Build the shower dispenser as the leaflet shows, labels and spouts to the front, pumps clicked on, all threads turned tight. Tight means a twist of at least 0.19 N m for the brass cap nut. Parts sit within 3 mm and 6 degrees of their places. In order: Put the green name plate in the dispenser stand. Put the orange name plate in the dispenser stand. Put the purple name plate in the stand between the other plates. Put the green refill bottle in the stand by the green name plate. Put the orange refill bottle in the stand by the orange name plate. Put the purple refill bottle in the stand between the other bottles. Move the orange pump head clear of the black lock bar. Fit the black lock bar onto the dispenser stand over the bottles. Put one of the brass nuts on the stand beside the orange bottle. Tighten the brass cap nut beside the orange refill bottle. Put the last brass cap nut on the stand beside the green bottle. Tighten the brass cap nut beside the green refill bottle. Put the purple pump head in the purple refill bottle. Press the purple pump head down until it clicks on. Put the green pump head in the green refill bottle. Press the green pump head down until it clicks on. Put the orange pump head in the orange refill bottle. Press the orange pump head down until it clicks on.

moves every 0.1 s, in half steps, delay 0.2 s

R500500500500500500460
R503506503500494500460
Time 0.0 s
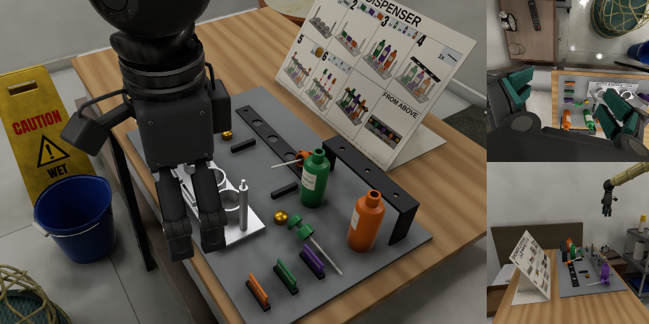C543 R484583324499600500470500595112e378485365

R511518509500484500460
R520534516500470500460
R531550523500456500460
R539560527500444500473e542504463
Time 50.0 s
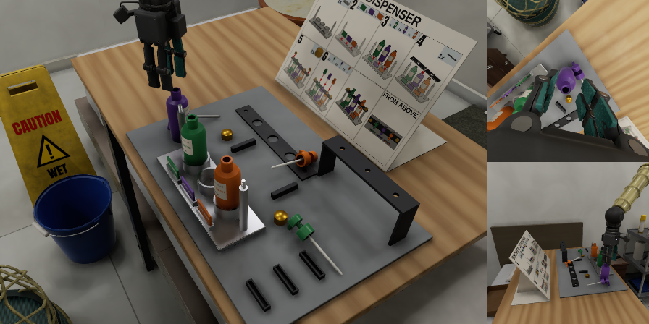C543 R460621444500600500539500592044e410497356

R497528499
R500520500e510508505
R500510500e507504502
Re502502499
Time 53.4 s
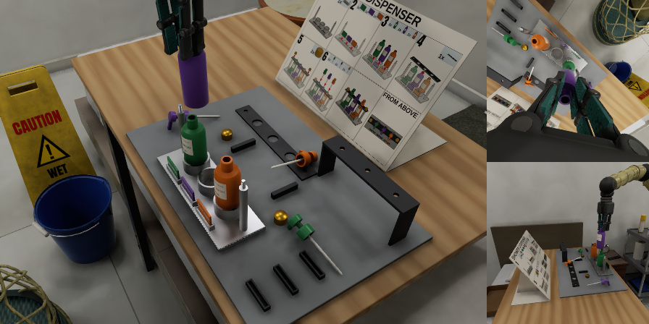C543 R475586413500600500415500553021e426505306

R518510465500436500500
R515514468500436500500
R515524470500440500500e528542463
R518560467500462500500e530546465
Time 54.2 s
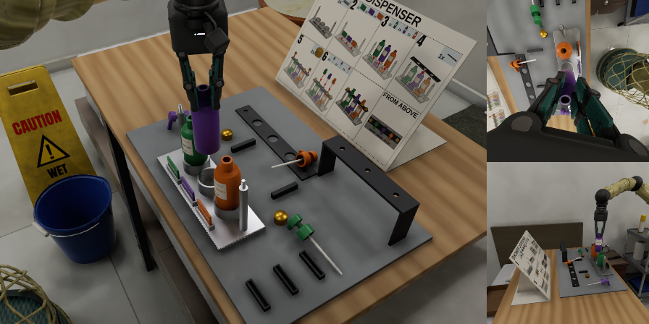C543 R483603397500600500401500485021e438522288

R497536503
R498520501
R500514500
R500508500
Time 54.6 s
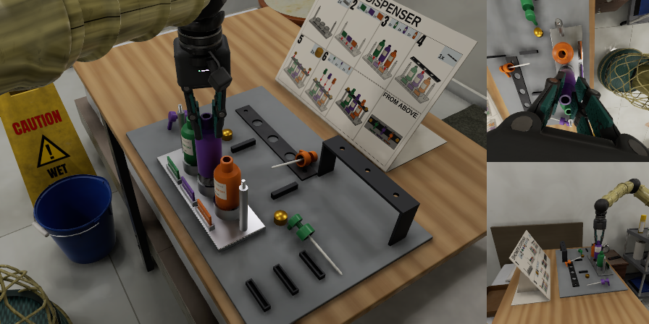C543 R483614397500600500401500485021e441527288

hold
hold
hold
R500502500
R500508500500498500500
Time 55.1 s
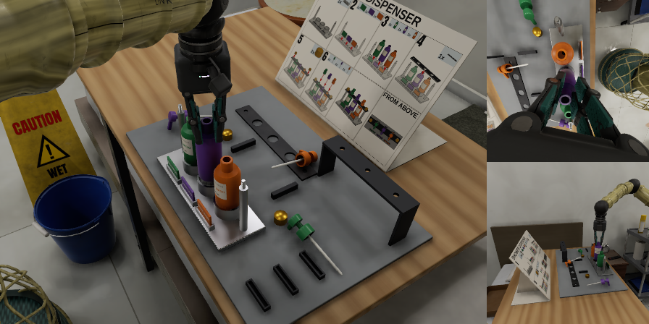C543 R483616397500600500401500485021e442527288

R498510501
R499506503
R499506503
R500508500
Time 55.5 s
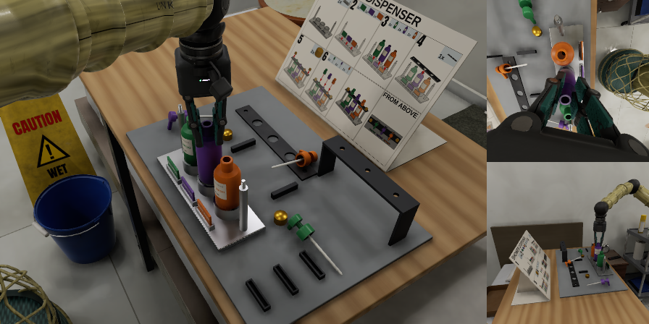C543 R483618397500600500401500484021e442528288

R500514500
R500518500
R498522501e508512497
R498522501
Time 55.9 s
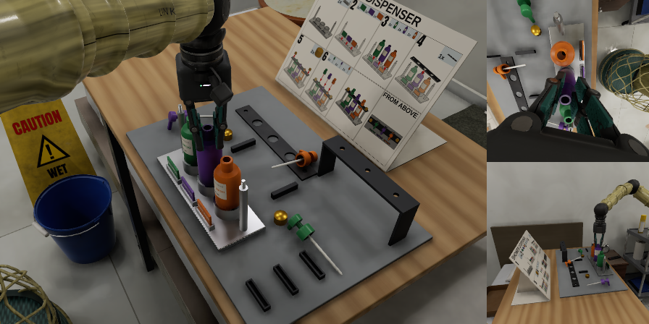C543 R483621397500600500401500484021e443528289

R500518500
R500510500
R499504503
hold
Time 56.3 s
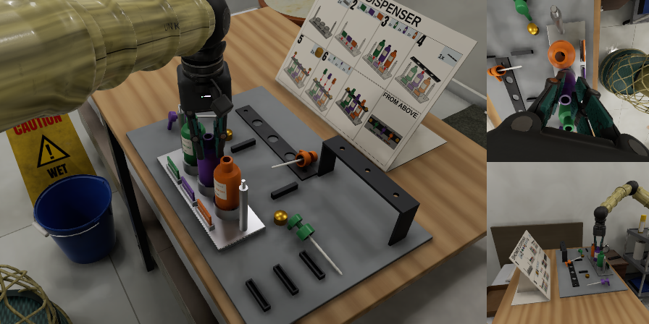C543 R483625397500600500401500484021e444530289

hold
hold
R502498499502484499500
R504498501500468500500
R504498501500462500500e511518494
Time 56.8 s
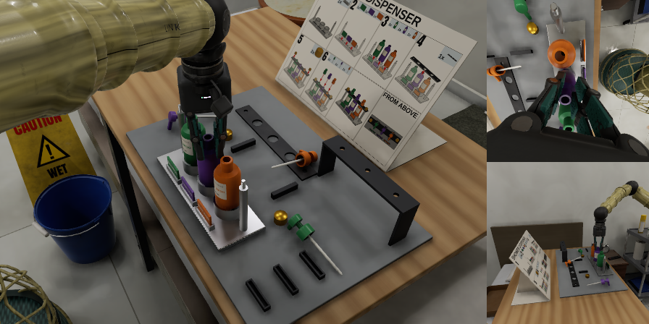C543 R483626397500600500401500484021e444530289

R503498503500462500500
R503498503500462500500
R503498503500464500500
R503498503500462500500e508518493
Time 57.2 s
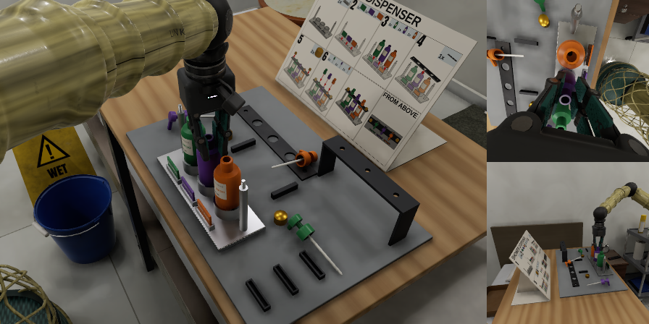C543 R484626397500600500409500459021e446534288

R503498503502462499500
R503498503502462499500
R503498503500462500500
R502498506500462500500e510516499
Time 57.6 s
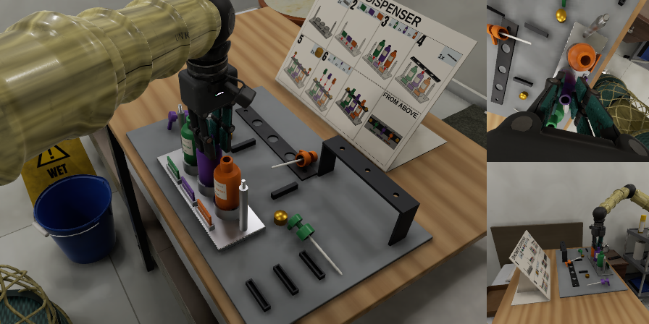C543 R485625398500600501424500435021e448537287

R502498506500462500500
R501500504500462500500
R501500504500462500500
R502498506500462500500e508516499
